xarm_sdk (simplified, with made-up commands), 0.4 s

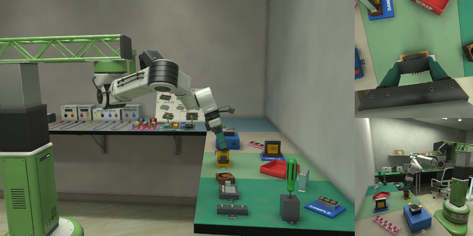R 814 39 945, 34 -1 -94, -5 -100 -1, 69. Base. Camera 713 -1229 1275, -8 98 -16, 100 8 -2
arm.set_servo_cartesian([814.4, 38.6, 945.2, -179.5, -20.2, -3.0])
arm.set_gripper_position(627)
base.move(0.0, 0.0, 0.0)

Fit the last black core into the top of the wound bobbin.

arm.set_servo_cartesian([813.9, 38.5, 925.9, -179.5, -20.2, -3.1])
arm.set_gripper_position(538)
base.move(-0.1, 0.0, 0.0)
